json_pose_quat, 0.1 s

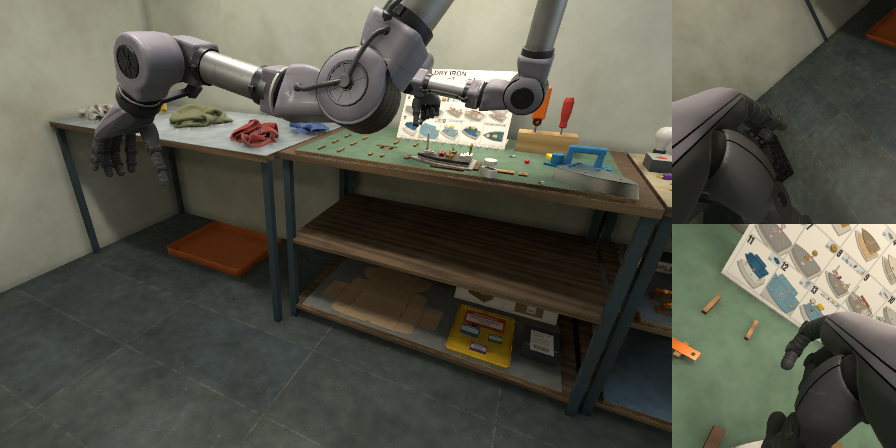R 382 -450 895, 0 0 -100, 0 -100 0, 26, tips 16 20 109, 24 77 112, 5 43 74, -11 41 66, -27 38 59. L 593 425 925, 0 0 -100, -100 0 0, 96, tips 15 12 123, 26 -105 124, 5 -106 125, -16 -106 122, -40 -102 103. Base. Camera -62 798 1141, 48 -77 -43, -85 -53 1
{"right": {"position": [0.382, -0.450, 0.895], "rotation": [0.002, -1.000, -0.002, 0.002], "gripper": 0.026, "thumb": [0.016, 0.020, 0.109], "index": [0.024, 0.077, 0.112], "middle": [0.005, 0.043, 0.074], "ring": [-0.011, 0.041, 0.066], "little": [-0.027, 0.038, 0.059]}, "left": {"position": [0.593, 0.425, 0.925], "rotation": [0.001, -0.707, 0.707, 0.000], "gripper": 0.096, "thumb": [0.015, 0.012, 0.123], "index": [0.026, -0.105, 0.124], "middle": [0.005, -0.106, 0.125], "ring": [-0.016, -0.106, 0.122], "little": [-0.040, -0.102, 0.103]}, "base": [0.000, 0.000, 0.000]}

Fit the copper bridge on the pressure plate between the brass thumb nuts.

{"right": {"position": [0.431, -0.457, 0.877], "rotation": [0.001, -1.000, 0.015, 0.001], "gripper": 0.013, "thumb": [0.016, 0.029, 0.108], "index": [0.023, 0.068, 0.110], "ring": [-0.012, 0.040, 0.065]}, "left": {"position": [0.592, 0.425, 0.925], "rotation": [0.000, -0.707, 0.707, 0.000]}}
